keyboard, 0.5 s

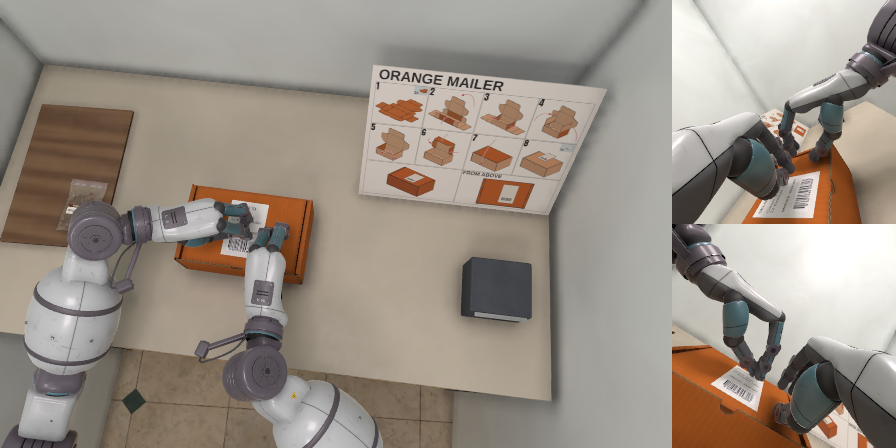R -119 897 245, 9 75 66, 11 -66 74, 23, tips 22 37 153, 30 80 154, 5 81 154. L -182 889 275, 54 83 14, -80 56 -22, 0, tips 19 -56 149, 33 -63 154, 5 -63 154. Base. Camera 1895, 0 95 31, 100 0 0

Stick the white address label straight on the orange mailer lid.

R> z5 thumb 0 -1 0 L> a4 f22 s21 thumb 0 -2 0 index -1 3 -1 middle 0 2 0
